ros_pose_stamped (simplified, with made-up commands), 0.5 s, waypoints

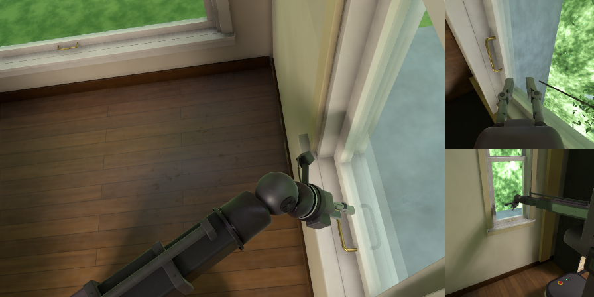R 745 335 954, 67 0 -74, 74 0 67, 21. Camera 584 95 1735, -8 47 -88, 99 -7 -12
pose: {position: {x: 0.7455, y: 0.3348, z: 0.9543}, orientation: {x: 0.660, y: 0.659, z: 0.254, w: 0.256}}
gripper: {position: 0.0207}

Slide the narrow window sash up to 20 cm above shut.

pose: {position: {x: 0.7476, y: 0.3368, z: 0.8250}, orientation: {x: 0.660, y: 0.658, z: 0.256, w: 0.256}}
